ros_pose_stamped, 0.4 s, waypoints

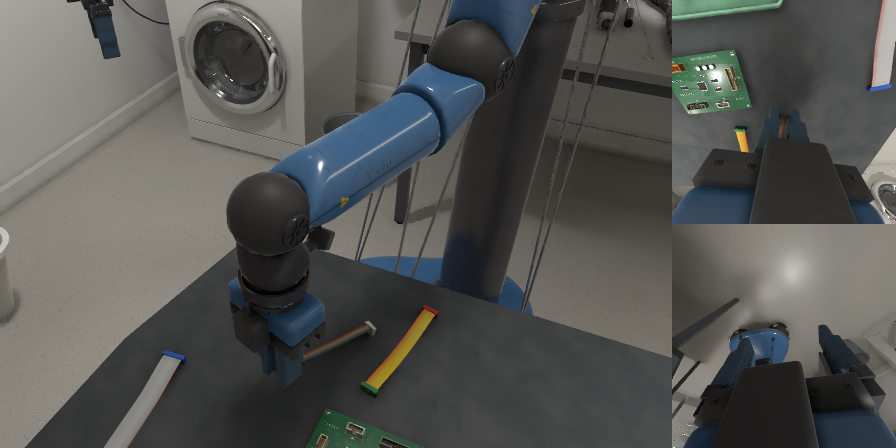R 576 -331 988, 0 0 -100, 0 -100 0, 94. L 534 383 858, 1 0 -100, 37 -93 0, 16. Base. Camera 662 767 1404, -35 -68 -64, -89 45 1
right_pose: {position: {x: 0.5759, y: -0.3308, z: 0.9882}, orientation: {x: -1.000, y: 0.000, z: 0.000, w: 0.000}}
right_gripper: {position: 0.0940}
left_pose: {position: {x: 0.5341, y: 0.3834, z: 0.8579}, orientation: {x: -0.982, y: -0.188, z: -0.003, w: 0.002}}
left_gripper: {position: 0.0161}
base: {forward: 0.0000, left: 0.0000, turn_left: 0.000}

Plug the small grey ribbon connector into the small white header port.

left_pose: {position: {x: 0.5158, y: 0.4375, z: 0.8541}, orientation: {x: -0.947, y: -0.322, z: 0.000, w: 0.003}}
left_gripper: {position: 0.0005}
